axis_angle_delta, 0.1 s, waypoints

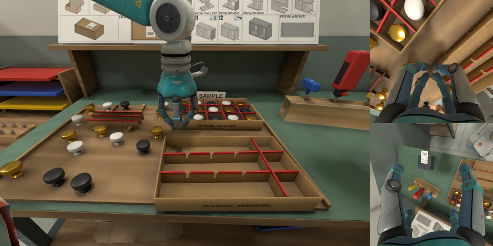R 496 -43 449, 24 -34 -91, 4 94 -34, 126, tips 0 -73 123, 72 0 123, 0 72 123, -72 0 123. L 401 265 81, 1 -1 -100, 57 -82 1, 16, tips 0 14 123, 15 0 123, 0 -15 123, -15 0 124. Base. Head 37 32. Camera 148 54 284, 68 51 -53, 60 -80 0

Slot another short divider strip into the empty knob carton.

right position: 0.0 0.0 0.0
left position: -0.3 2.5 0.0; rotation: 0.01 0.01 1.00 5.0; gripper: 1.6; thumb: 0.0 -0.1 0.0; index: 0.0 0.0 0.0; middle: 0.0 0.1 0.0; ring: 0.0 0.0 0.0
base: -0.1 0.0 0.0
head: -0.3 -0.1
